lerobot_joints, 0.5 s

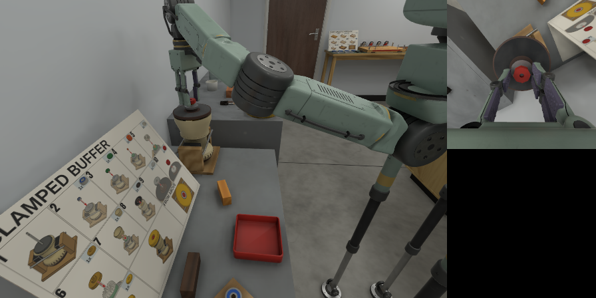R joints -10 109 75 66 78 111 158, 755 -249 249, 0 0 -100, 63 78 0, 40. Torso joints 612. Camera 620 438 470, 4 -85 -52, -100 -3 -4
{"j1.pos": -9.8, "j2.pos": 109.3, "j3.pos": 74.8, "j4.pos": 65.7, "j5.pos": 77.6, "j6.pos": 111.4, "j7.pos": 158.1, "grip.pos": 33, "t1.pos": 611.5}

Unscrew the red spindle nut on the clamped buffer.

{"j1.pos": -9.9, "j2.pos": 109.3, "j3.pos": 74.7, "j4.pos": 65.8, "j5.pos": 77.6, "j6.pos": 111.4, "j7.pos": 158.0, "grip.pos": 0, "t1.pos": 611.5}
